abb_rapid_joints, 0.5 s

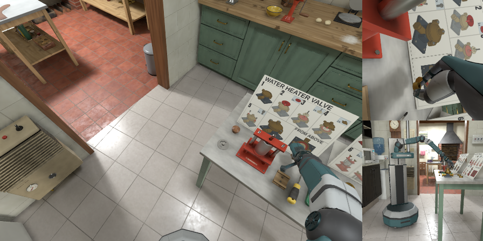R joints -63 70 64 1 -40, 409 667 858, 45 3 -89, -7 100 0, 2, tips 15 35 124, 15 61 126, 6 44 66. Torso joints 708. Base. Head 102 56. Camera -75 243 1648, -12 55 -83, 98 21 0
MoveAbsJ [-63.1,70.5,63.5,1.2,-40.1], vmax, fine, tool0;
g_MoveTo 2.4;
Set_thumb [14.7,35.4,124.2];
Set_index [15.4,61.5,125.6];
Set_middle [6.1,44.2,65.6];
Set_torso [708.4];
Set_base [0.0,0.0,0.0];
Set_head [102.1,56.0];

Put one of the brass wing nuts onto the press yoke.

MoveAbsJ [-64.0,54.3,72.8,8.2,-40.3], vmax, fine, tool0;
g_MoveTo 0.0;
Set_thumb [15.0,44.4,121.5];
Set_index [16.6,52.3,122.5];
Set_middle [6.1,45.2,63.4];
Set_head [102.0,56.0];
